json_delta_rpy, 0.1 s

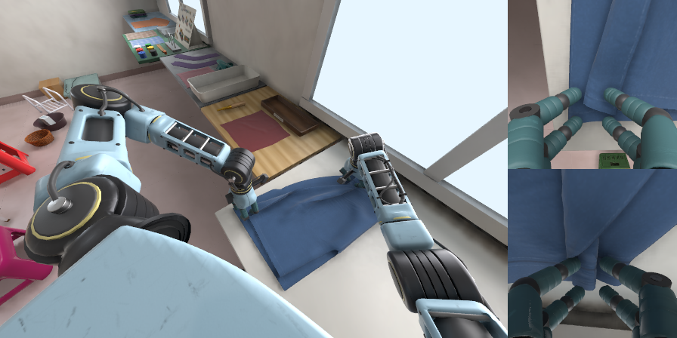R 638 -62 31, 35 -22 -91, 36 93 -9, 19, tips 18 -20 130, 19 16 130, -19 15 130, -19 -17 130. L 297 213 26, -2 -2 -100, -37 -93 3, 23, tips 18 19 131, 19 -19 131, -19 -19 131, -19 19 131. Base. Head 35 52. Camera 115 45 559, 50 35 -79, 57 -82 0

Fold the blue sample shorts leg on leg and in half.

{"right": {"position": {"x": 1.8, "y": 4.2, "z": -0.3}, "rotation": {"roll": 0.9, "pitch": 0.3, "yaw": 0.1}, "grip": 0.00, "middle": {"middle_x": 0.0, "middle_y": -1.1, "middle_z": -0.7}}, "left": {"position": {"x": 1.5, "y": 4.8, "z": -0.2}}}
